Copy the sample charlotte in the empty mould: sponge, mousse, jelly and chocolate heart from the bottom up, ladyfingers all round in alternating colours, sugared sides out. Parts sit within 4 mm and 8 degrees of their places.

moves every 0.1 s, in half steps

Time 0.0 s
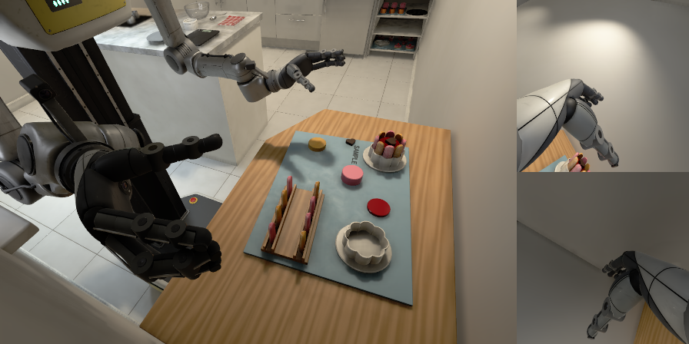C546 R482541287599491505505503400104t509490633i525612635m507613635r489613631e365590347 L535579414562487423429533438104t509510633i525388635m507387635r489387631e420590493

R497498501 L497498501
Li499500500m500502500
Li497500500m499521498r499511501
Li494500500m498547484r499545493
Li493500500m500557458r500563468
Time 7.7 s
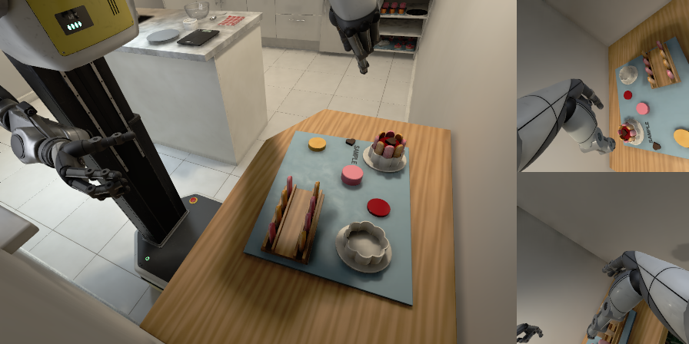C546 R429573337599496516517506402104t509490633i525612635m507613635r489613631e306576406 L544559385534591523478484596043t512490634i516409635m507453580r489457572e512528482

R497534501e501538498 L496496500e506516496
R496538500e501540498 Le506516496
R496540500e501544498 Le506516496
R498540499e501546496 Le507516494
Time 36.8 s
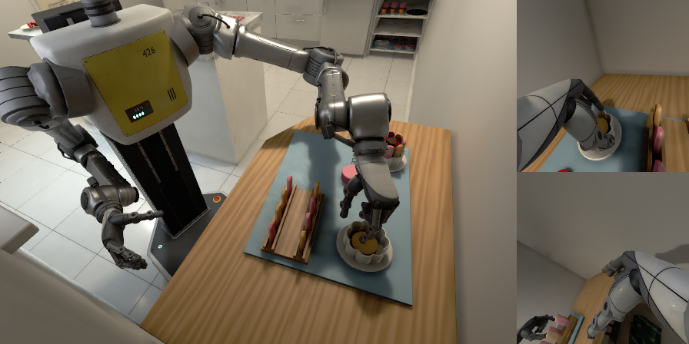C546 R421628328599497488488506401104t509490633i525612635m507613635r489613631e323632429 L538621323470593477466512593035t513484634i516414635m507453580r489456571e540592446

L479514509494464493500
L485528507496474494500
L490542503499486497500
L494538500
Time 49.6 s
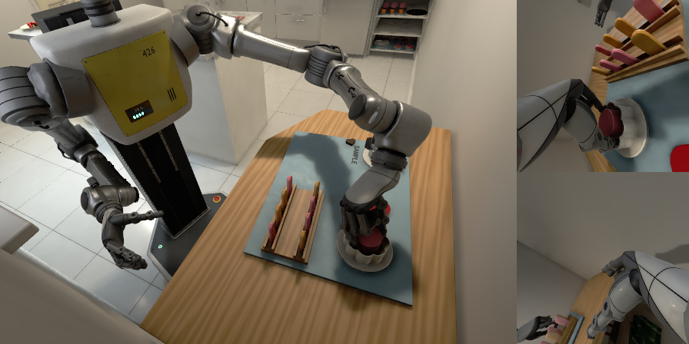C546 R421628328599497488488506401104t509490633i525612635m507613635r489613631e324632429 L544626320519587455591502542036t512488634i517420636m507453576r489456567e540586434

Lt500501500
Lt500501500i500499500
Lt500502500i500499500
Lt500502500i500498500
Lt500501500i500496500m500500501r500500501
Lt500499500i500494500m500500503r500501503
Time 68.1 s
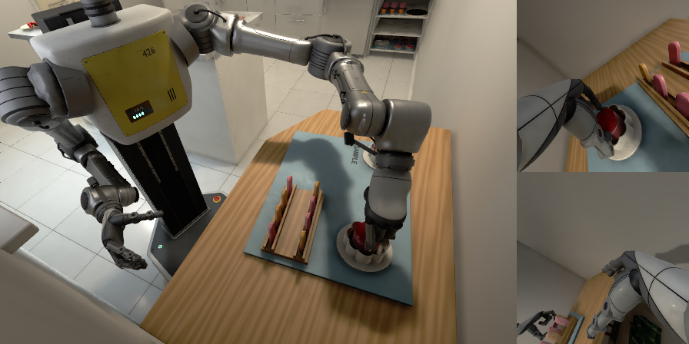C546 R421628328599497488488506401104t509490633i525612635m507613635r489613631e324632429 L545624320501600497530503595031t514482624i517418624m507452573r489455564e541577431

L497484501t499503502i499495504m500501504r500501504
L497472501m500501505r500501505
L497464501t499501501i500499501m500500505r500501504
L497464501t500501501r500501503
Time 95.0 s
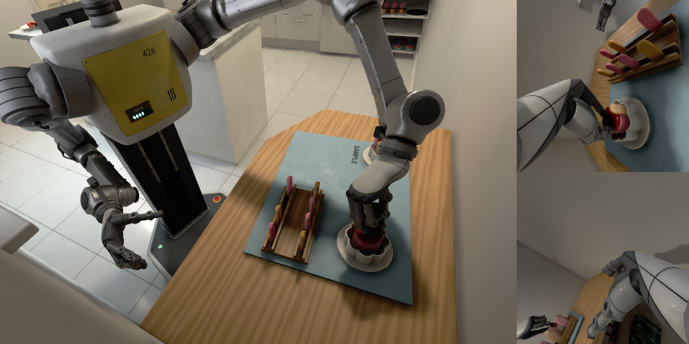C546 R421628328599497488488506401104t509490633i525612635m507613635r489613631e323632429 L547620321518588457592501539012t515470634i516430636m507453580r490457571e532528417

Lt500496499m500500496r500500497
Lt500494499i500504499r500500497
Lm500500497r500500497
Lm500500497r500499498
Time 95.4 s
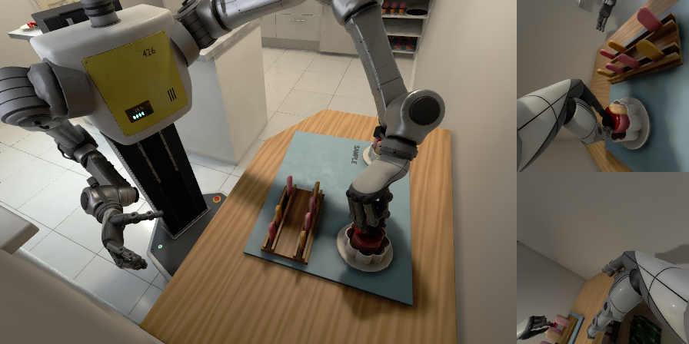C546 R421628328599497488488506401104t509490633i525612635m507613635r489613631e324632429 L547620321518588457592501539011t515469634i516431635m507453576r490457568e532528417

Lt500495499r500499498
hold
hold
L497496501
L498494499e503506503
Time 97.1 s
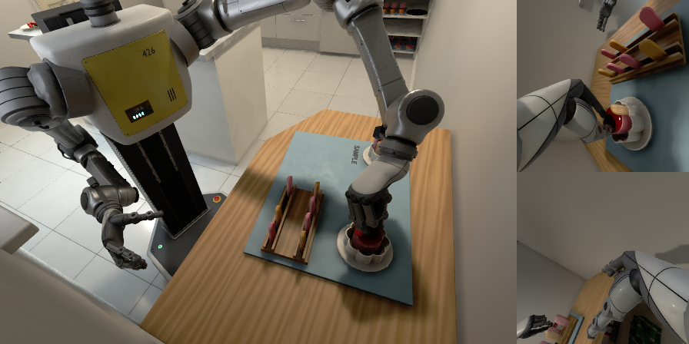C546 R421628328599497488488506401104t509490633i525612635m507613635r489613631e323632429 L546619321518588457592500539007t516466634i517433635m507453576r490456568e534531419

L498494499t498510501i499489501r500501504
L498494499t498511500e503508503
Le503508503
Lt500502500
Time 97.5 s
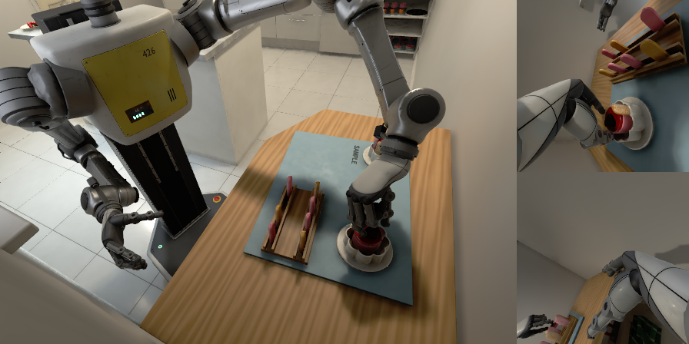C546 R421628328599497488488506401104t509490633i525612635m507613635r489613631e323632429 L547618321518588457592501540024t514478634i516423636m507453580r490457571e535531420

Lt500499500
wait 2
L493480502500502500500
L486460503500506500500t500498500i500504500e502490511
L464456506498518499500t501495500i500507499e506496517
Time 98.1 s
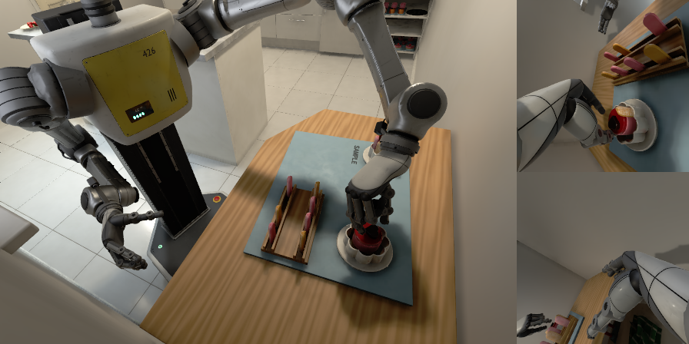C546 R421628328599497488488506401104t509490633i525612635m507613635r489613631e323632429 L546616321517588457592501538022t514476634i516423636m507453580r490457571e535529421

L441466510498530499500i500507499e507504511
L419480510498536499500t501496500i500505500e504506501
L404492511500538500500t501496500e498502495
L399498513500538500500e494498487
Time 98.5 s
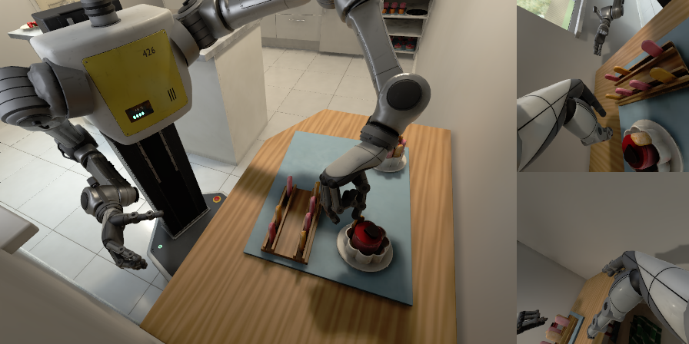C546 R421628328599497488488506401104t509490633i525612635m507613635r489613631e324632429 L529610322507588452599500514012t515470634i516431636m507453580r490457571e536529423

L397500513499540502500t500497499i500504499e490496481
L397498513499540502500t500493499i501508498m500500498r500499498e488494476
L400500512499538502500t500499500i500499500m499500500r499500500e485496471
L406506512497538501500t500499500i500501500
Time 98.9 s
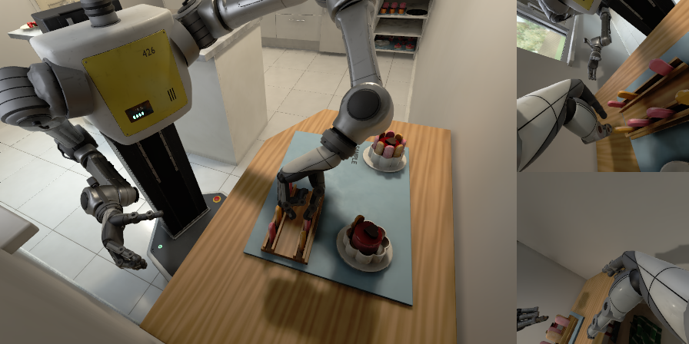C546 R421628328599497488488506401104t509490633i525612635m507613635r489613631e324632429 L506610325493587452599500485004t516465633i517436634m507453579r489456570e533527419

L417514510497536501500t499502501i499496501m500500501r500500501
L449524506500526500500
L475532504502514501500
L493520502
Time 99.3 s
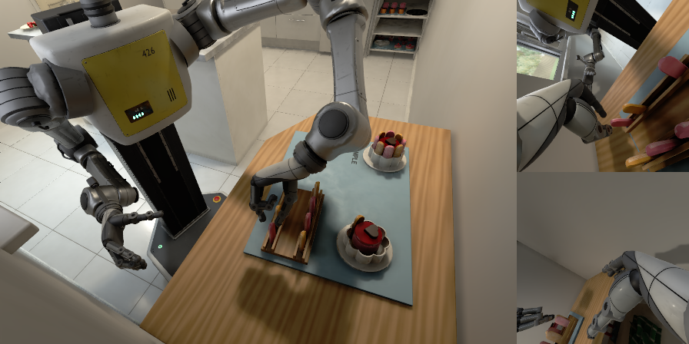C546 R421628328599497488488506401104t509490633i525612635m507613635r489613631e323632429 L494615326483587453594500466008t516467634i516433635m507453580r489457571e531531413

L497506503i500499500
hold
hold
hold
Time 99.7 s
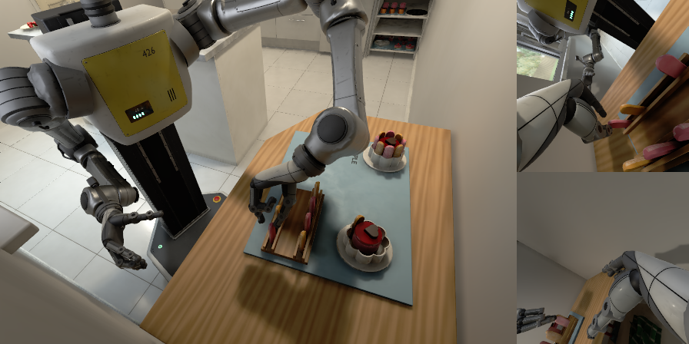C546 R421628328599497488488506401104t509490633i525612635m507613635r489613631e323632429 L494616326483587454594500466009t516467635i517432635m507453580r489456571e531531413

L500498500
hold
hold
L502504501498500499500
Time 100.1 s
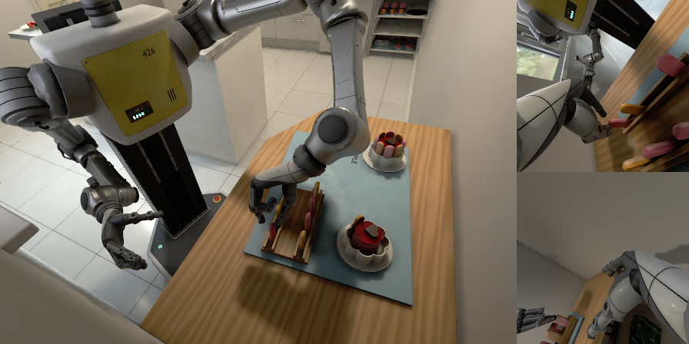C546 R421628328599497488488506401104t509490633i525612635m507613635r489613631e323632429 L494616326483587454594500466009t516467635i517432635m507453580r489456571e531531412

L503512499t500498500i500501500
L503514499t500495499i500503499
L500512500t500495499i500504499m500500497r500500497
L500506500t500499500i500501500m499500500r500500501
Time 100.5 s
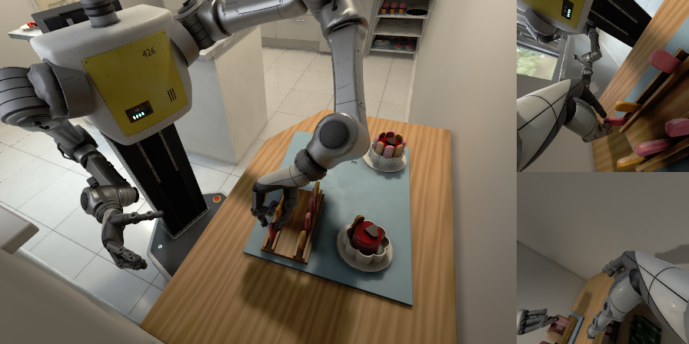C546 R421628328599497488488506401104t509490633i525612635m507613635r489613631e323632429 L495619326483587453594500466003t516463634i517435635m507453579r489456570e532534412

Lt500497500i500502500m500500499r500500499
L497498501t500502501i500499501m500500502r500500502
Lt500500501r500500501
Lt500497500i500503500
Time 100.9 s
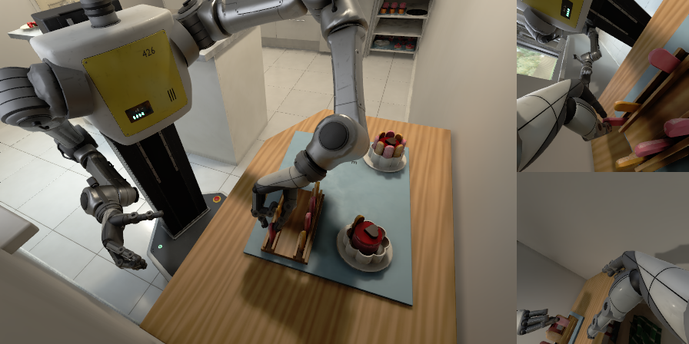C546 R421628328599497488488506401104t509490633i525612635m507613635r489613631e323632429 L495619326483587453594500466004t516464635i517434636m507453580r489457571e532534412

Lt501494500i500505500
Lt501494500i500505500
Lt500498499i500502499
L499500502t501496498i501504498m500500498r500500498
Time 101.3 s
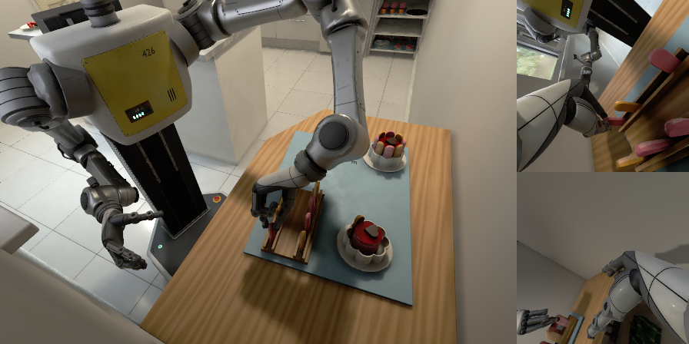C546 R421628328599497488488506401104t509490633i525612635m507613635r489613631e323632429 L495619325483587453594500466000t517460635i517437636m507453580r489457571e532534412

Lm500500496r500500497
Lt501493499i501506499r500500497
Lm500500497r500500497
hold
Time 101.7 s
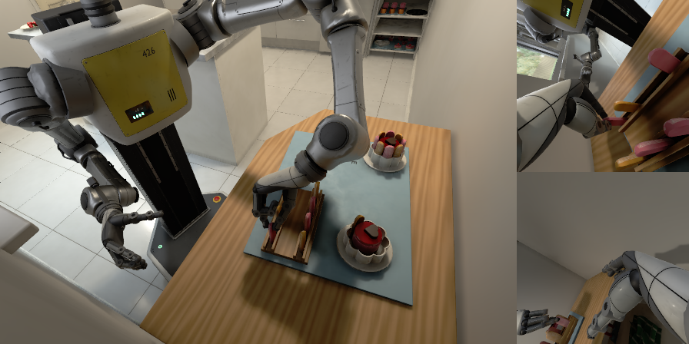C546 R421628328599497488488506401104t509490633i525612635m507613635r489613631e323632429 L495619326483587453594500466000t517460635i517437636m507453577r489456568e532534412

Lm500500498r500499498
L497496501
L497480501500498500500
L497460501500494500500
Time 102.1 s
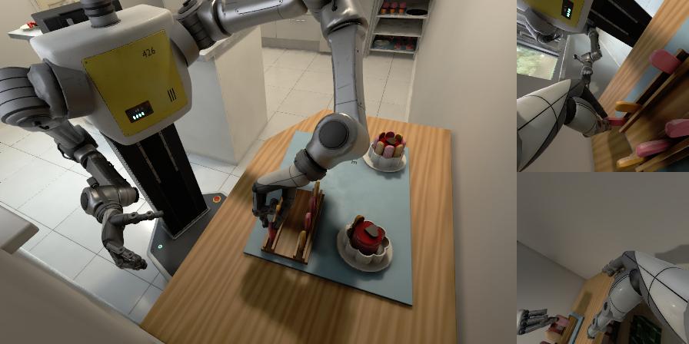C546 R421628328599497488488506401104t509490633i525612635m507613635r489613631e323632429 L495619326483587453594500466000t517459635i517437636m507452575r489456566e532533412

L497446501500478500500
L497442503500460500500
L501446503498450499500e503446548
L506456500498446499500
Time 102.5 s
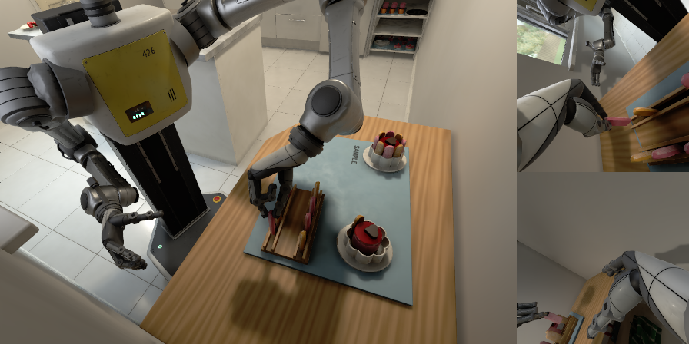C546 R421628328599496488488506401104t509490633i525612635m507613635r489613631e324632429 L495607325496587450600499492000t517459635i517437636m507452574r489455566e532522421

L511464500500446500500
L516468497499446502500
L521474495497446501500
L526480495498444499500
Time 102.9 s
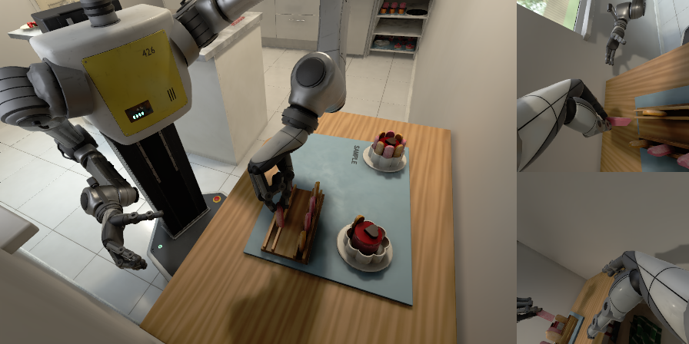C546 R421628328599496488488506401104t509490633i525612635m507613635r489613631e324632429 L500600325516586453595500533000t517459635i517437636m507452574r489455566e532514428

L532486495500444500500
L537490492500446500500
L542494490499446497500
L545496489499446497500
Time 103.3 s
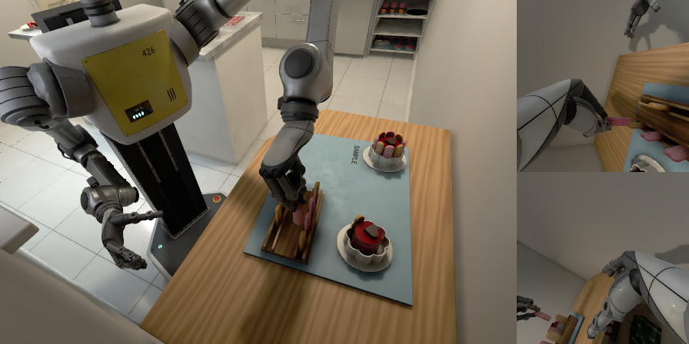C546 R421628328599496488488506401104t509490633i525612635m507613635r489613631e324632429 L508598323532587462577500564000t517459635i517437636m507452574r489455566e528508429

L547498488499446497500
L545498487499446497500
L545498487500444500500
L547498488500444500500
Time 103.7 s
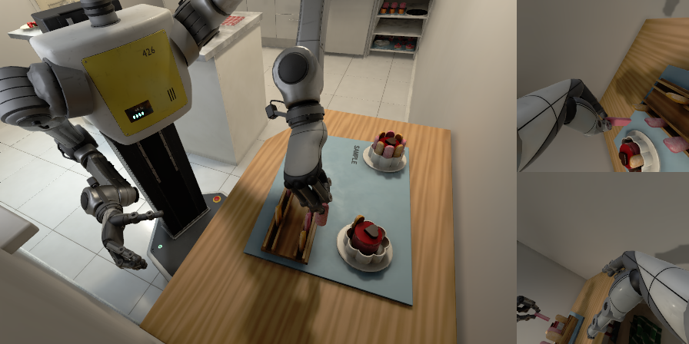C546 R421628328599497488488506401104t509490633i525612635m507613635r489613631e324632429 L519598321545586477544501590000t517459635i517437636m507452574r489455566e523503424

L548498486499446497500e476494461
L548498486500446496500e488510463
L547498488501446498500e492518463
L548498486501444498500e495526462
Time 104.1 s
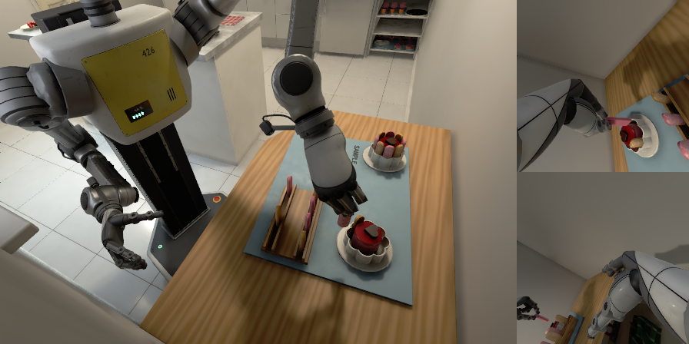C546 R421628328599497487488506401104t509490633i525612635m507613635r489613631e324632429 L530597319550586497504501600000t517459635i517437636m507452574r489455566e519503417

L550500487499444497500e493530457
L551500485499444497500e485524449
L551498485501446498500e488532451
L549498484501446498500e488538451
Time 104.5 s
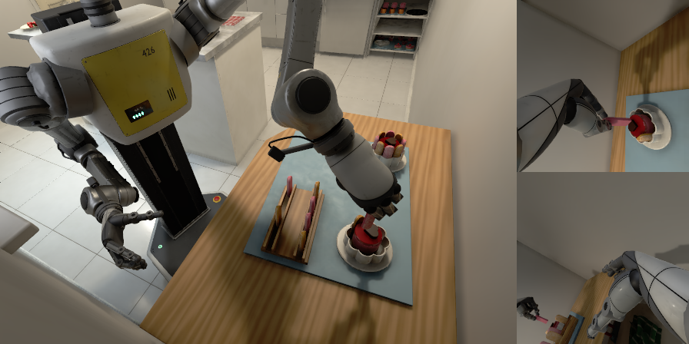C546 R421628328599497487488506401104t509490633i525612635m507613635r489613631e324632429 L543597317546586521458501591000t517459635i517437636m507452574r489455566e517509407

L547504488501446498500
L544506486499446497500
L538512489499446497500
L534518489501446498500
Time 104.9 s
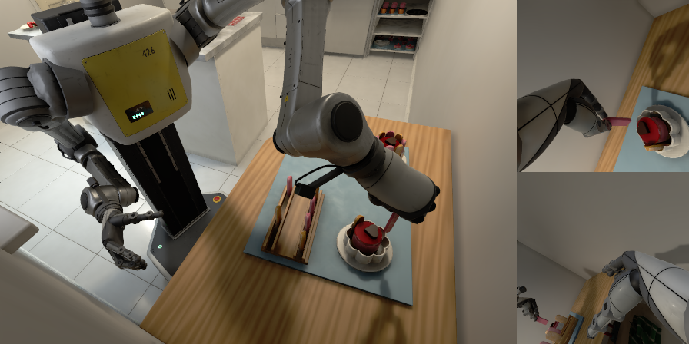C546 R421628328599497487488506401104t509490633i525612635m507613635r489613631e324632429 L551599316536586536428501570000t517459635i517437636m507452574r489455566e513517396

L526526493501448498500
L517532494501452498500e466572438
L510534495499466497500e471562451
L503532497499480497500e482550468
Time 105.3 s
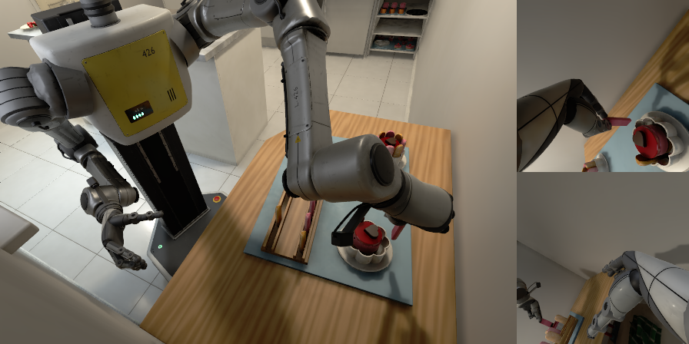C546 R421629328599497487488506401104t509490633i525612635m507613635r489613631e324632429 L556606315519586547407501536000t517459635i517437636m507452574r489455566e507530384

L502520501e490530481
L501506503500498500500e495512492
Le500508496
hold
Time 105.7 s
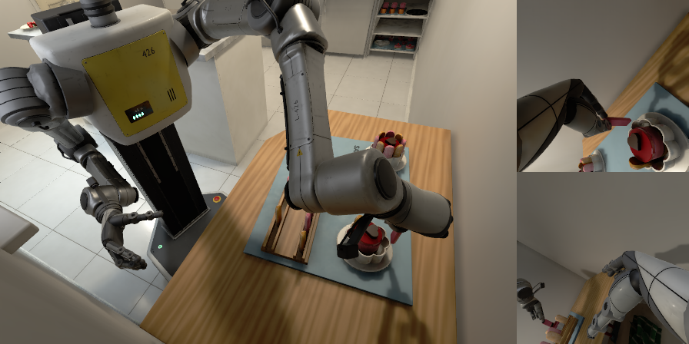C546 R421628328599496488488506401104t509490633i525612635m507613635r489613631e323632429 L557608315517586548405501532000t517459635i517437636m507452574r489455566e506534382

hold
hold
L499498502
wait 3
L490502505499504497500
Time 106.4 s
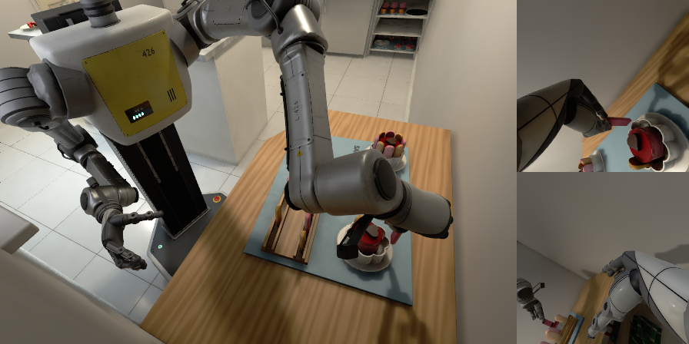C546 R421628328599496488488506401104t509490633i525612635m507613635r489613631e323632429 L557608315517586548405501533000t517459635i517437636m507452574r489455566e506534382

L480506508498506495500
L481510510499506497500
L488512508
L494514504498500499500
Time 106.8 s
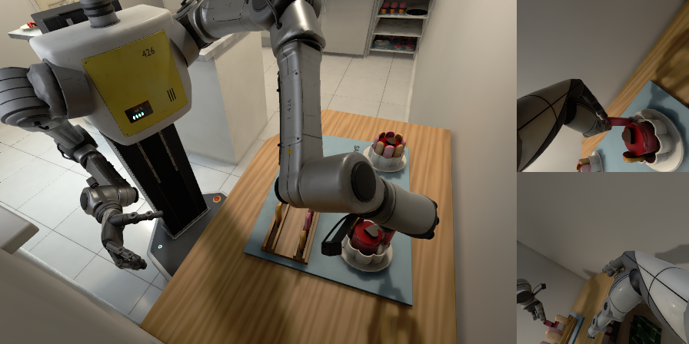C546 R421628328599496488488506401104t509490633i525612635m507613635r489613631e323632429 L554610316521586546407503536000t517459635i517437636m507452574r489455566e507531384

L497518503498500495500
L497518503496500492500
L499516504496500492500
L499514502500500500500
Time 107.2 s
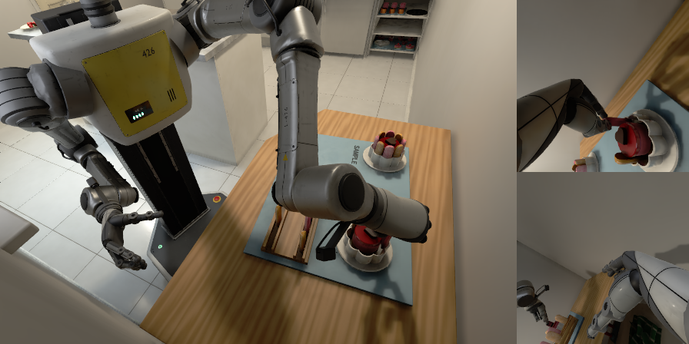C546 R421628328599496488488506401104t509490633i525612635m507613635r489613631e323632429 L553615316525586545407508536000t517459635i517437636m507452574r489455566e507533383

L501514503502500505500
hold
hold
hold
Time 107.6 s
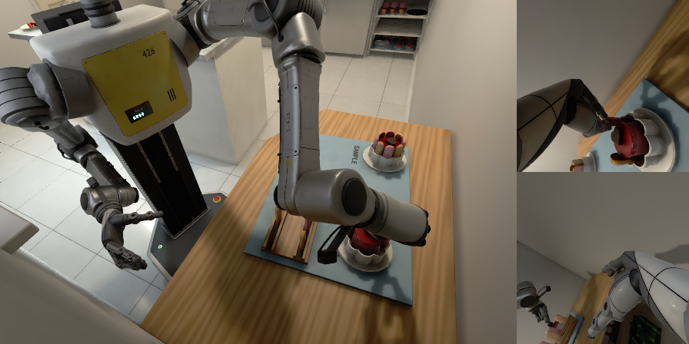C546 R421628328599497488488506401104t509490633i525612635m507613635r489613631e323632429 L554617316523586546407506536000t517459635i517437636m507452574r489455566e507535383

hold
L499498502
hold
hold
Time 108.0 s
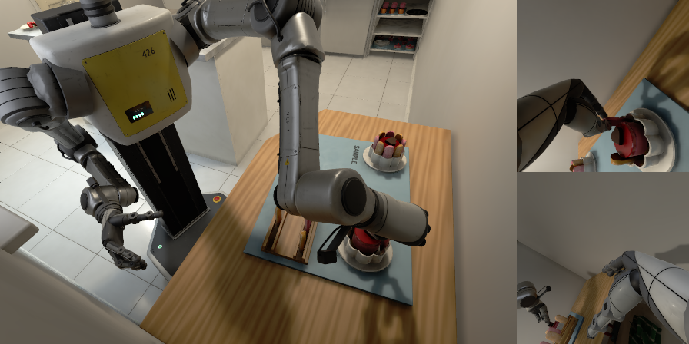C546 R421628328599496488488506401104t509490633i525612635m507613635r489613631e323632429 L553617316523586546407506536000t517459635i517437636m507452574r489455566e507535383

Lt500497499i500503499
Lt500499500i500501500
Lt500501500i500499500
hold
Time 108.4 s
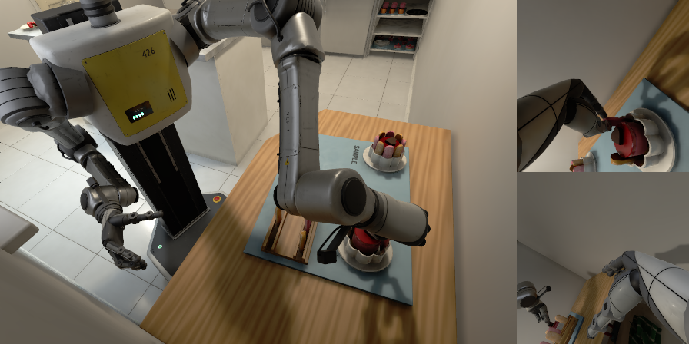C546 R421628328599496488488506401104t509490633i525612635m507613635r489613631e323632429 L553617316523586546407506536000t517461635i517436636m507452574r489455566e507535383

Lt500501500i500499500
Lt500501500i500498500
Lt499505500i499495500
Lt499504499i499497499m500500502r500501503
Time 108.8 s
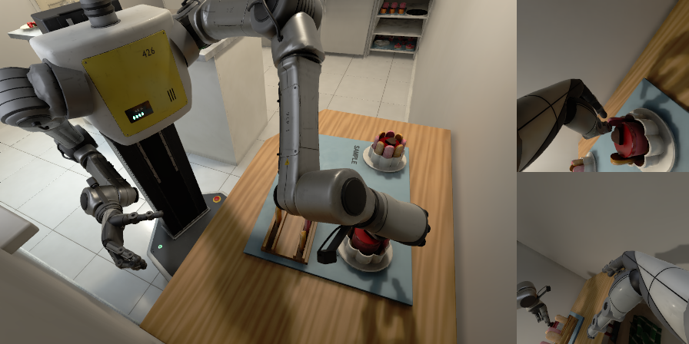C546 R421628328599496488488506401104t509490633i525612635m507613635r489613631e323632429 L553617316523586546407506536005t516464635i517433636m507452574r489456566e507535383

Li500499499m500501504r500501504
Lt500500499i500501499r500501504
Li500501500m500500502
Lm500500502
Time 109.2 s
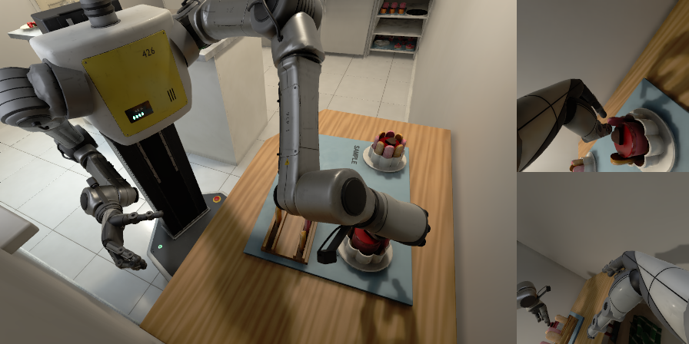C546 R421628328599496488488506401104t509490633i525612635m507613635r489613631e323632429 L553617316523586546407506536005t516465634i517434635m507453578r489457570e507535383

Lr500500501
hold
hold
hold
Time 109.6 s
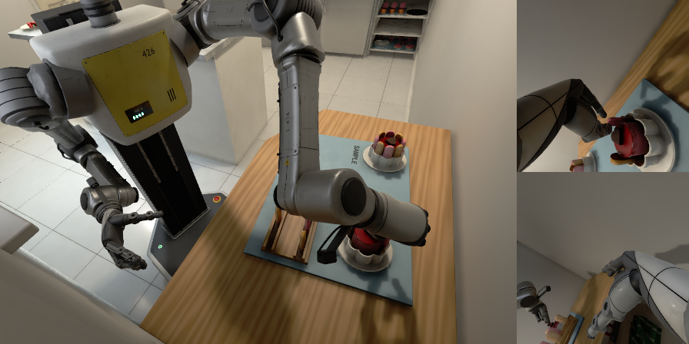C546 R421628328599496488488506401104t509490633i525612635m507613635r489613631e323632429 L553617316523586546407506536005t516465634i517434635m507453580r489457571e507535383

hold
hold
hold
hold
L495478507499500502500
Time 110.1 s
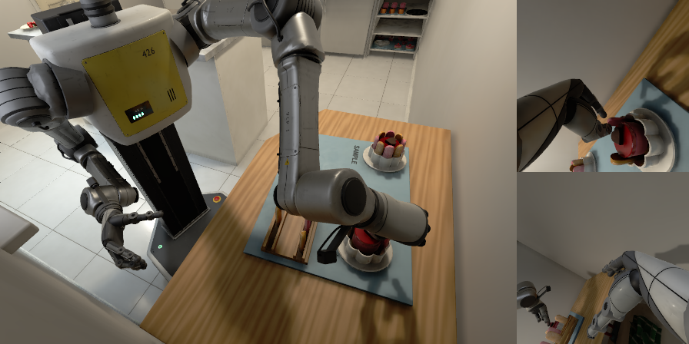C546 R421628328599496488488506401104t509490633i525612635m507613635r489613631e323632429 L553617316523586546407506536005t516465634i517434635m507453580r489457571e507535383

L490460515497500503500t500502500i500498500e503460514
L470462540492498505500t500503500i500497500e512432537
L450474567486498508500
L439484584483498511500
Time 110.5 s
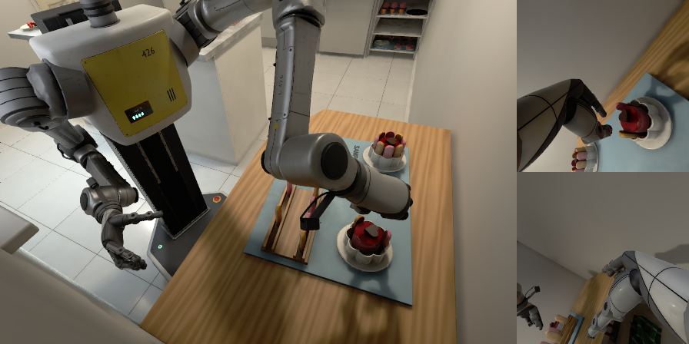C546 R421628328599496488488506401104t509490633i525612635m507613635r489613631e323632429 L547610323520589540407505536008t516467634i517432635m507453580r489457571e510521391

L434494591482498513500
L432498590482498513500e528444573
L431500587485500511500e523452569
L434504584485500511500e525468565
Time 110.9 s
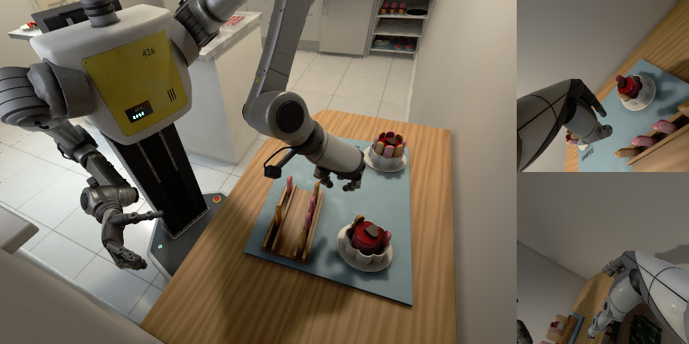C546 R421628328599496488488506401104t509490633i525612635m507613635r489613631e323632429 L530610344513596526406503535009t516467634i517431635m507453580r489457571e517508407

L442512574485498511500e527484555
L465524549490498509500e523504530
L483532523495500507500e516518508
L493524506
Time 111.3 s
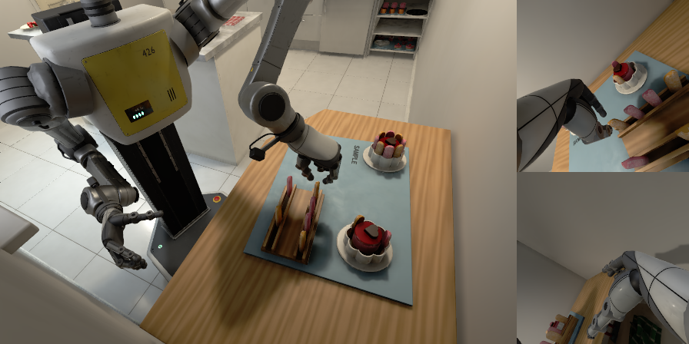C546 R421629328599497488488506401104t509490633i525612635m507613635r489613631e324632428 L524616352507598519406500535009t516467634i517431635m507453580r489457571e521508415

L497508501
hold
hold
hold
hold
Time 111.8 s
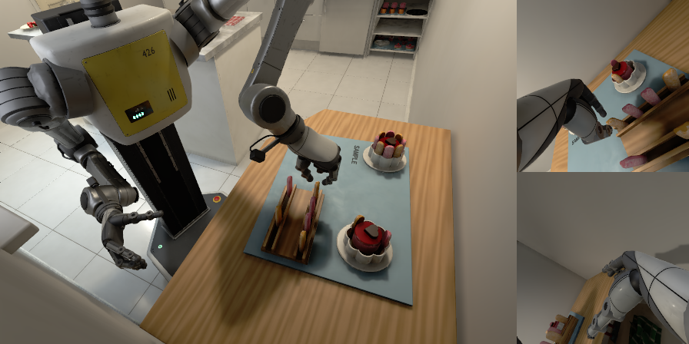C546 R421628328599497488488506401104t509490633i525612635m507613635r489613631e323632429 L524616352507598519406500535009t516467634i517431635m507453580r489457571e522509415

L499506502500498500500
L499512502t500498500i499501500
L497514501i500501500
L497514501t500495499i500504499m500500498r500499498
